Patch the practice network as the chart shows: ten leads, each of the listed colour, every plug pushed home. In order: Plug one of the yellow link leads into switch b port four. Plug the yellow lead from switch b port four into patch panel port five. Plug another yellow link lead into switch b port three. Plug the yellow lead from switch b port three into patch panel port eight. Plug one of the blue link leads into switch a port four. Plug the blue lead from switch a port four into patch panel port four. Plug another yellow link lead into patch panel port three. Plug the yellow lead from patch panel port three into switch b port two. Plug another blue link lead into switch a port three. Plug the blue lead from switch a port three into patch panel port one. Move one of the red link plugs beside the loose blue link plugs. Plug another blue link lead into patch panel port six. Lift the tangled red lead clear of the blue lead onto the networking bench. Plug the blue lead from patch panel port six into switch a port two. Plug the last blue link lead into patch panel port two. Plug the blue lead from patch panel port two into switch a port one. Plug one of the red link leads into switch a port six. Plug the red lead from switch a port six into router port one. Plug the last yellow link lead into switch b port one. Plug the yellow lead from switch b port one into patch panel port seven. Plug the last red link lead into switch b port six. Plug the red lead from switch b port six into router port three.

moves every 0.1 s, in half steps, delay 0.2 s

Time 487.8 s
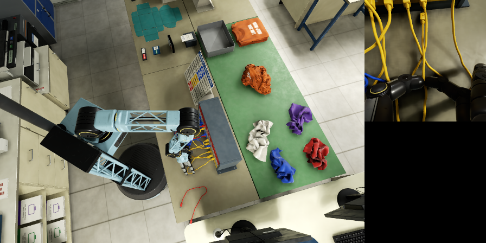C568 R496913337547588494500493400000t500486657i530608670m500507659r470615665e495742351

R501500502i500501499r500492505
R501498502r500492505
R498492501r500492505
R496488500r500492505
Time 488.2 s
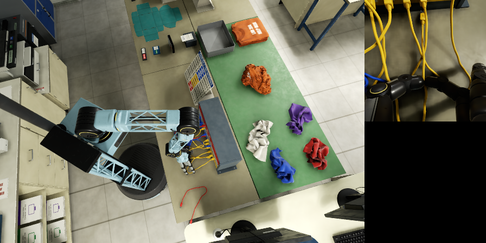C568 R496913337547588493500492400000t500486657i530605672m500507659r470611667e495742351

R492484497r500492505
R489482496t500515491m500476484r500492505
R492484497t500512494i500503498m500481489r500491504
Rt500508496i500502499m500486493r500491504
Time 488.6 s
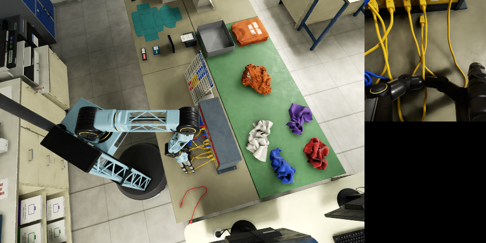C568 R495910337547588494500493400000t500486657i530603673m500507659r470602673e495739350

Ri500503498m500487493
Ri500504497
Ri500504497
Rr500499501
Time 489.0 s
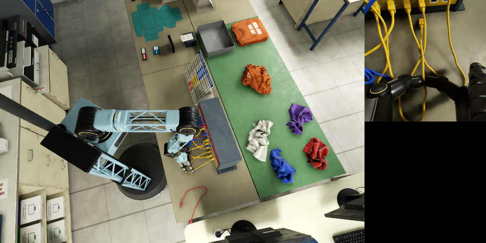C568 R495909337547588494500493400000t500486658i530603674m500508660r470595676e495738350

R495494498
R488486497r500499500
R480476494501500497500i500506496
R476466491500500496500e498486496
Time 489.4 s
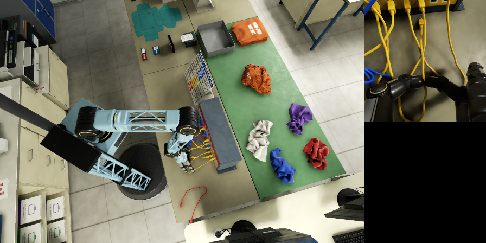C568 R493908337547588494500493400000t500486658i530602674m500508660r470594677e495737349

R473460490501500493500r500501500
R476456491500500491500
R479456492500500491500t500509495m500486492
R482454495500498491500t500511494m500483490
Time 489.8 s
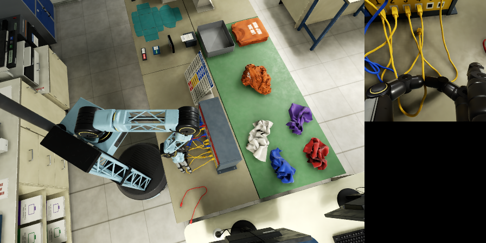C568 R489900335551586494500493400000t500486658i530602674m500507660r470595676e495733348

R488458497499498494500t500512493m500481488
R489466496499500494500t500514491m500478485
R495478498t500515490m500476483
Rt500514492m500479486
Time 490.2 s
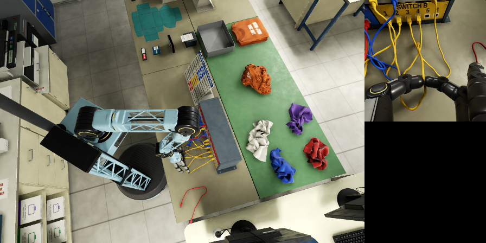C568 R486891334555583494500493400000t500486658i530602674m500507660r470595676e494729347

R500498500t500510494i500504497m500484490r500497501
Rt500508496m500487493
Ri500505497r500499500
R503494501
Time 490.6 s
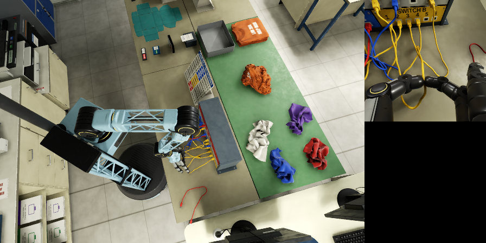C568 R485890334556583494500493400000t500486658i530601674m500507660r470593677e494728346

R507482501501500497500r500502499
R513472500i500504497
R516464501500500496500
R521458501
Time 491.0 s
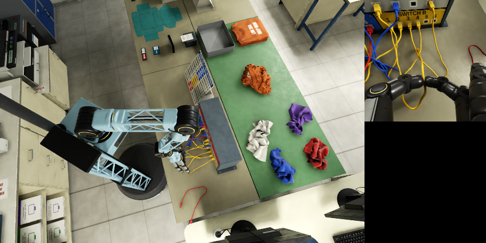C568 R487887334557582495500493400000t500485658i530606672m500507660r470594677e494725346

R521452501500500496500
R519450498500502496500
R516450497500504496500
R516452497500504496500t500510494m500484490
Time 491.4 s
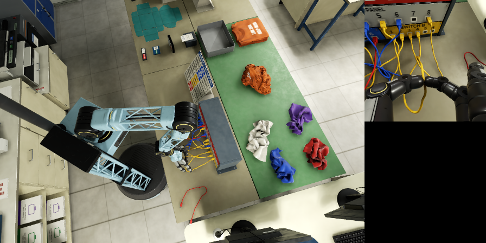C568 R491878334559581494499493400000t500485658i530602674m500507660r470594676e492715346

R514454498500504496500t500512493m500482488e485452509
R510462498498504496500t500513492m500480487e485460511
R508470498499504498500t500515490m500477484e487468510
R506480499t500516489m500475482e492478502
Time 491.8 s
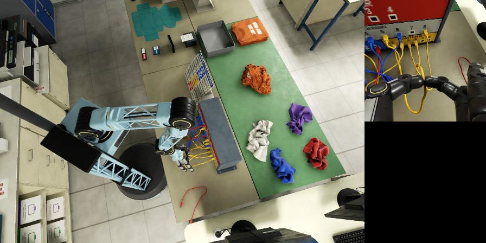C568 R494869333561579492496493400000t500486658i530602674m500507660r470594676e489706347

Rt500517489m500474481
R500498500
hold
Rm500475482
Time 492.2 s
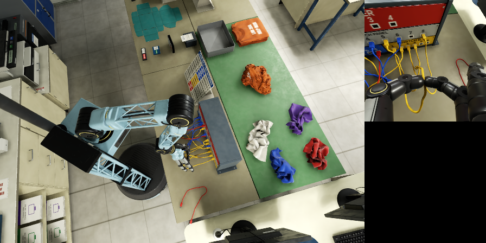C568 R495867333561579491495493400000t500486658i530602674m500507659r470594676e488703348

hold
hold
hold
R504496509499498498500
R509492520500496496500
